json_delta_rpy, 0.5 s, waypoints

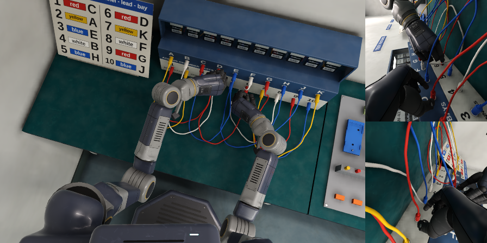R 607 -95 62, 89 -1 -46, -1 100 -5, 14, tips 15 27 125, 15 67 125, 6 43 74, -10 40 66, -21 39 60. L 618 21 140, 83 -5 -55, 4 100 -4, 13, tips 15 -27 124, 15 -67 125, 6 -44 74, -10 -40 66, -21 -39 60. Base. Camera 149 -9 1148, 27 9 -96, 29 -96 -1

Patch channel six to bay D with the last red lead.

{"right": {"position": {"x": -70.4, "y": -21.2, "z": 60.9}, "rotation": {"roll": 3.4, "pitch": 5.3, "yaw": -0.9}, "grip": 0.13, "thumb": {"thumb_x": 0.0, "thumb_y": 0.7, "thumb_z": -0.1}, "index": {"index_x": 0.1, "index_y": -0.7, "index_z": -0.2}, "middle": {"middle_x": -0.3, "middle_y": 0.2, "middle_z": 0.8}, "little": {"little_x": 0.0, "little_y": -0.1, "little_z": 0.0}}, "left": {"position": {"x": -33.2, "y": 18.0, "z": 25.5}, "rotation": {"roll": 0.4, "pitch": 0.5, "yaw": 1.6}, "thumb": {"thumb_x": -0.1, "thumb_y": 0.1, "thumb_z": 0.0}, "index": {"index_x": -0.8, "index_y": 0.2, "index_z": 0.3}, "middle": {"middle_x": 0.0, "middle_y": 0.5, "middle_z": 0.0}, "ring": {"ring_x": 0.0, "ring_y": 0.1, "ring_z": 0.0}, "little": {"little_x": 0.2, "little_y": 0.0, "little_z": 0.0}}, "base": {"forward": -0.1, "left": 0.0, "turn_left": 0.0}}
